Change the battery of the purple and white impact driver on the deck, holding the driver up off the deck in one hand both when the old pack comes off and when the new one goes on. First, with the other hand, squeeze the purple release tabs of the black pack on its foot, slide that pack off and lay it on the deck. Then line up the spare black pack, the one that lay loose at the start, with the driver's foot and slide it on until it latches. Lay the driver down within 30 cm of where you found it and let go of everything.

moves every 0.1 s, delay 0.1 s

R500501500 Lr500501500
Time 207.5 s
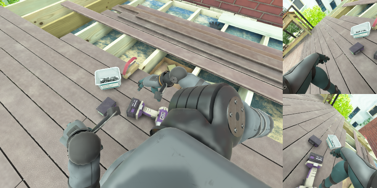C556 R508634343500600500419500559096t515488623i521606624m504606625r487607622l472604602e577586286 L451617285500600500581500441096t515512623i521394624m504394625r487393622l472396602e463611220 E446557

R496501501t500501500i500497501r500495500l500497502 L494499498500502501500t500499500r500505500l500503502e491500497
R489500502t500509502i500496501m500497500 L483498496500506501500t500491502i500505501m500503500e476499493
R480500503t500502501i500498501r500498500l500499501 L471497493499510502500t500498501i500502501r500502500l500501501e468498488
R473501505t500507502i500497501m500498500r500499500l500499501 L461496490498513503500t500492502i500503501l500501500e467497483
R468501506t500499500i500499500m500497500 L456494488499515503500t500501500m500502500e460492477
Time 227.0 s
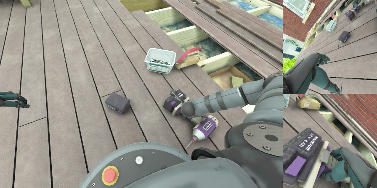C556 R566660321500600499583501556036t519517626i527569627m504567621r486569620l468573613e590565295 L391599291483598513440500420095t515508624i521398625m504398625r488397622l473402606e400584216 E475556

Ri496488496m500489494r502488496l502488499
Ri495488496m500489494r501489496l504489499
Ri496488496m500489494r501489495l504492499
Le496493494
R499500500 Le492486489
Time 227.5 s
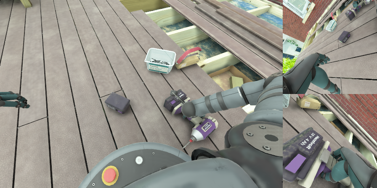C556 R566660321499600499582501557031t520515626i522561625m504561619r486563619l467566612e590565294 L391599291483598513439500420095t515508624i521398625m504398625r488397622l473402606e400584216 E475556

Le491483487
Le491483488
R499492501 L503499501502501500500e494488490
R499481501 L508497501505502499500
R499468503 L513496501508502499500
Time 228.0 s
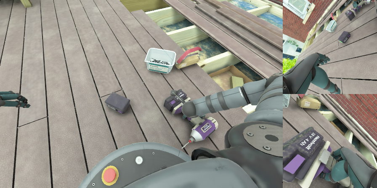C556 R566659320499600499582501557030t521514626i521560624m504559618r486561618l468565612e591564294 L392598291483598515439502421095t515508624i521398625m504398625r488397622l473402606e396576209 E475556

R499458502t497519498l503495499 L517495502511503499500
R494450504501500502500t496518498r501494497l503494499 L520495503513505499500
R487451507502498504500t495518498l503493499 L521495504514505499500
R475459511503495506500l504492499 L522494504514505498500
R466470514503494507500r501494497 L522494503514505498500
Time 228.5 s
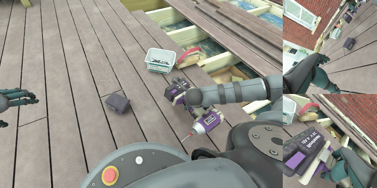C556 R562637323497600502582501558030t522515626i521561624m504559618r486561618l467563612e597556289 L402595294488592538433520428095t515508624i521398625m504398625r488397622l473402606e398579202 E475556

R460475518504493509500 L522495503514505498500
R458478519505493510500 L522495504514504499500
R457479519505492510500 L522495504514504499500
R457479519504492510500e485499516 L522495504514505499500
R457479518504492510500e485497516 L522495504514505498500
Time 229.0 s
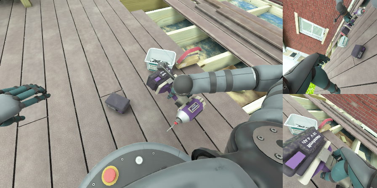C556 R538626333481598509572508569030t522514626i521561624m504559618r486560617l467563612e592557295 L414592297495579562428540443095t515508624i521398625m504398625r488397622l473402606e405588197 E475556

R457479518505492510500 L522495504514505498500
R457479516505492510500 L522496504514505499500
R456479512505492511500 L522495504514505499500
R455481508506491512500 L521495504514505499500
R453482504506490512500 L522495504514505499500
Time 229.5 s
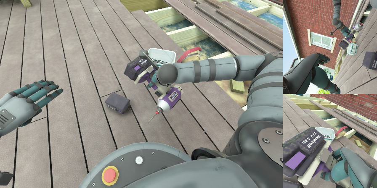C556 R513617341462592513558512580030t522514626i521561624m504559618r486560617l467563612e582558304 L427588300504559581425555463095t515508624i521398625m504398625r488397622l473402606e415599196 E475556

R453484499506490512500e483503511 L522495505514505498500
R453486495506490513500e481505510 L522496505514505498500
R454488491506489513500e482508508 L522497505514505499500
R455489488506489513500e482509507 L522496505513505499500
R456489487506489513500e480510506 L521495504513504499500
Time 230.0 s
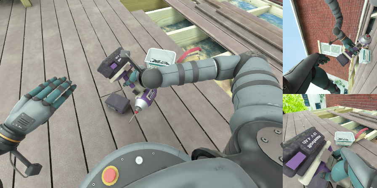C556 R486611339440579514538512592030t521515626i521561624m504559618r486560617l467563612e572562309 L439585303513535593425564486095t515508624i521398625m504398625r488397622l473402606e428608200 E475556

R457490487506489513500e479511505 L519496504512504499500
R465491489505491511500e481509504 L515497504510504499500
R475492492504494508500e485506503 L511497503508503499500e508503505
R487494496502497504500e491503502 L507498501e502500501
R496495498e496500501 L503500500501500500500
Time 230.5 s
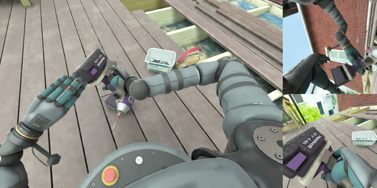C556 R465608333424564511521508598030t519514626i521560624m504558617r486560617l466563612e562568312 L448583305520517597426567503095t515508624i521398625m504398625r488397622l473402606e437612204 E475556

Re499498501
hold
hold
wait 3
R501495500
R501495500498499499500
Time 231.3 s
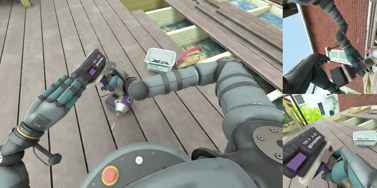C556 R465608333424564511520508598029t519515626i521561624m504558617r486560617l466563612e562569312 L448582305520517597426567503095t515508624i521398625m504398625r488397622l473402606e437612204 E475556

hold
hold
L500502509500503500500
L500503519500506500500
L501504525500506501500
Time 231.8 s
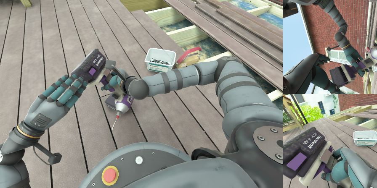C556 R465608333424564509519509598029t519515626i521561624m504558617r486560617l466563612e562568312 L448583307522517596426567505095t515508624i521398625m504398625r488397622l473402606e436612206 E475556

L503505527500505501500
L505504525500503500500
L506503522500501500500
L506503518
L505503514
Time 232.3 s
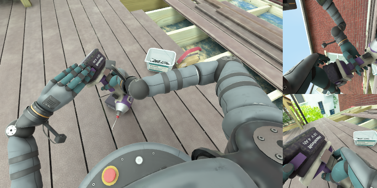C556 R465608333424564509520509598029t518515626i521561624m504558617r486560617l466563612e562568312 L450585320529517594427567511095t515508624i521398625m504398625r488397622l473402606e434611221 E475556

L503501508
hold
hold
hold
Lt500495500i500506500m500505500r500505500l500506503
hold
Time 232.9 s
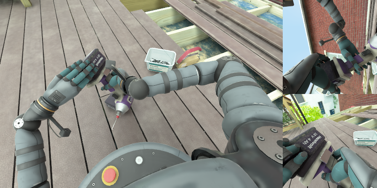C556 R465608333424564509519509598029t518515626i521561624m504558617r486560617l466563612e562568312 L451586324529517594426567510094t515508624i521399625m504398625r488397622l473402606e435611224 E475556

Li500505500m500505500r500505500l500505502
Lt500496500i500505500m500505500r500505500l500505501
Lt500496500i500505500m500505500r500505500l500505501
Lt500495500i500505500m500505500r500505500l499503500
Lt500496500i500505500m500505500r500505500l499499499
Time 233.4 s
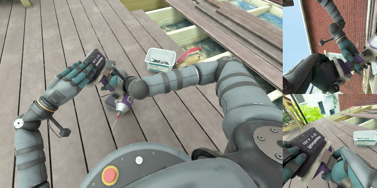C556 R465608333424564509520509598029t518515626i521560624m504558617r486560617l466563612e562568312 L451586324529517594426567510077t515500625i521408625m504407625r488406622l474416611e435611224 E475556

Lt500496500i500501500m500505500r500505500l499497498
Lt500496500i500503500m500501500r500506500l499495498
Lt500482500i500509500m500503500r500502500
Lt501470498i500515500m500507500r500503500
Lt501466497i500517500m500509500r500504500
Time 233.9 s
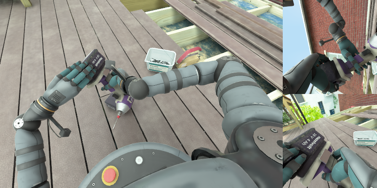C556 R465608333424564509520509598029t518515626i521561624m504557617r486559617l466563612e562568312 L451586324529517594426567510071t515496625i521411625m504409625r487409621l473417611e435611224 E475556

Lt501467496i499519499m500511499r500505500l499497498
L501500500m500513499r500506500l499499498
R502496500500501500500
hold
R501496500
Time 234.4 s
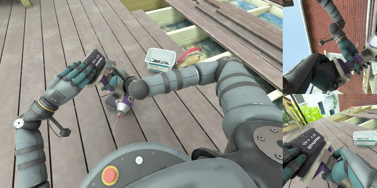C556 R465608333424564510520509598029t517515626i521561624m504557617r486559617l466563612e562568312 L452586324529517594426567511067t515493625i520413625m504409625r487409621l472416609e435611224 E475556

L500499501
L500499501500500500500
hold
L501500500
hold
hold
L501500501
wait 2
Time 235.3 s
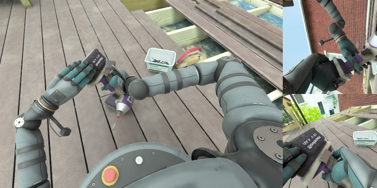C556 R465608333424564510520509598029t518515626i521561624m504557617r486559617l466563612e562568312 L452586325529517594426567511067t515493625i520413625m504409625r487409621l472415609e435611225 E475556

hold
R504500498 L497496501
R507504497 L494492502
R510507497 L492488503
R512510497r501496498 L490485503t497468496i499517499m500511499r500506500
R514513497t495518498m500494496r501495497l504495499 L488483503t493468495
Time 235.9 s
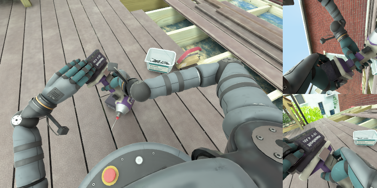C556 R466609332423563510519509598029t522515626i521561624m505556617r486557616l468560612e563569311 L451585326530518594426566511067t522494625i522413625m505410626r488410621l472415609e434610226 E475556

R515515498t493517498m500493495r501495497l503495499e509501496 L487483503t495468495m499510499r500505500
R515514500t491517498r501495497l502495499e507501496 L488484502
Rt498516499m501494496r502492496l506491498e504500498 L498493499
Rt507513499i500493498m500495497l511486496 Lt499467496
hold
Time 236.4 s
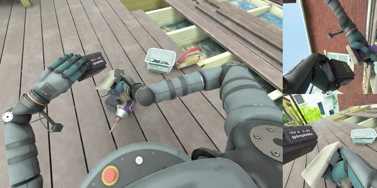C556 R470613331423563510520508598022t517518626i521559624m505550612r487555615l466562612e566571309 L447581327529518594426567510067t521494625i521414626m504411626r487410621l472415609e431608228 E475556

hold
Rt500513499m501496497e500508496
Rm502494495e502516492
Rt498512499e502519490
Rm501493494e501521488
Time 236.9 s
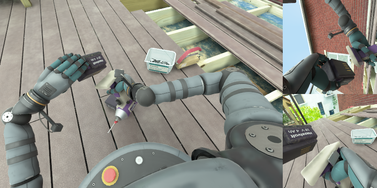C556 R470614331423563510520508598020t522518626i521559624m504548611r488553614l468560612e567575307 L447581327529517594426567510067t522494625i521414626m504411626r487411621l472415609e431608228 E475556

Rr501496497e500520488
Re499519488
Re498520487
Re496521486
Re495520485
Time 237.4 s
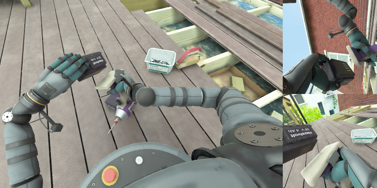C556 R470614331424564510520508598020t521518625i521558623m505548611r488553614l468560612e568587299 L447581327529517594426567510067t522494625i521414626m504411626r487411621l472415609e431608228 E475556

R500496500e494520484 Lt499467496r499504500
Re492520483
Re491521481
R502497501e490519481 L500499499
R505498502499498498500e497509490 L495504498499499502500
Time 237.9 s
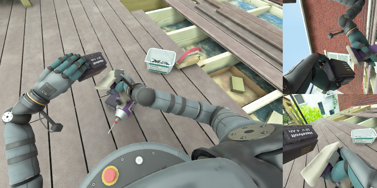C556 R470614331423563510520508598020t521518625i521558623m505548611r488553614l468560612e565599289 L447581327529517594426567510067t524494625i521414626m504411626r486412622l472415609e431608228 E475556

R508499503500496497500e507497501 L490511497496497505500
R511499505500493496500e514488508 L484517496494495508500t496467496i500516499
R514500507500491495500e519483511 L481520495493494511500
R517500508500490495500e521479512 L478523494492493512500
R518501508500489494500e521477511 L478525494492493512500
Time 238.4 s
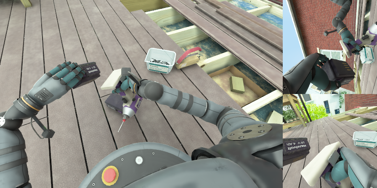C556 R475615333426567502508506599020t521518625i521558623m505548611r488553614l468560612e570597287 L439590325518531593417556497067t524494625i521414626m504411626r486412622l472415609e426607224 E475556

R518501509500489494500e519475511 L478525495492493512500
R518501508500489494500e517475510 L478525495491493512500
R518500508500489494500e515476509 L478525494491492512500
R519501508500489494500e513476509 L478525494491492513500t495467496m501509499r501504500
R519501509500489494500e511477508 L478525495491493513500
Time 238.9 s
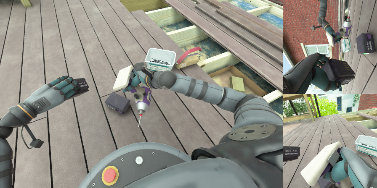C556 R485617337433573488487504599020t521518625i521558623m505548611r488553614l468559612e581585291 L425606322495549587408532477067t524494625i521414626m504411626r486412622l472415609e420604216 E475556

R518501508500488493500e508479508 L478526495491493512500
R518500508501488493500e506481507 L479527495491493512500
R518501508501489494500e504483506 L479528495492493512500
R518501508501489494500e502486506 L484530496494495510500
R517501508501489494500e500491505 L490534497496497506500
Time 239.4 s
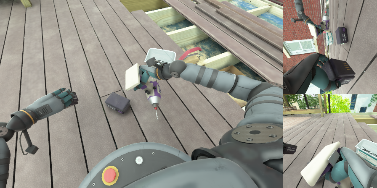C556 R495619341443579476466505594020t521518625i521558623m505548611r488553614l468559612e587575294 L412623319472559576408505462067t524494625i521414626m504411626r487411622l472415609e416602213 E475556

R515500507500490494500e499495504 L496534499498498503500
R514499506500491494500e498496504 L498531499
R511499505501493495500e498497504 L501524499t494468495r500504500
R508499503501495497500e498498503 L501516500
R504499501500497497500e498499502 L501507500
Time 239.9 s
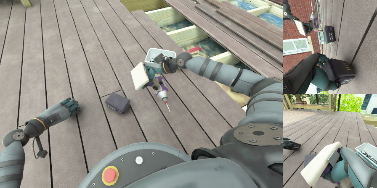C556 R502621344453583469452506587020t522518625i521558623m505548611r488553614l468559612e587572295 L410640319468560573409501459067t523493625i521413626m504410626r487411622l472415609e420605213 E475556

Re498500502
hold
Lt500468496i500517499r500505500
R501497500 L500501499t500471496i500516499
L502503493t500474497i500514499m500509498r500504500
L505506486t500477498i500513500m500508499
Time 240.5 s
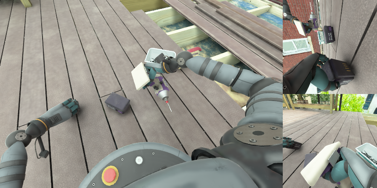C556 R502621344454583468450506587020t522518625i521558623m505548611r488553614l468559612e586572295 L410640319468560573409500459067t521493625i522413626m504410626r487409621l472415609e421605214 E475556

L507509483t500479498i500512499
L507511483t501480499i500512500r500504500
L507513483t501481499i500512500m500508500
L506515484r501503500
L506516486t502481499i499511500m500507500r501503500
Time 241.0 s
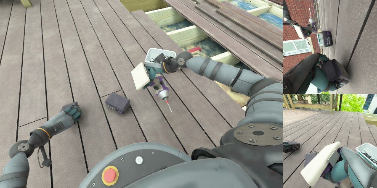C556 R502621344454583468450506587020t522518625i521558623m505548611r488553614l468559612e586572295 L413645311468559574409501459068t520494625i521412626m504409625r486411621l472415609e423606205 E475556

L506517488t502482499
L505517490
L504516492
L502510496t501482499m500505500r500503501
L500503499
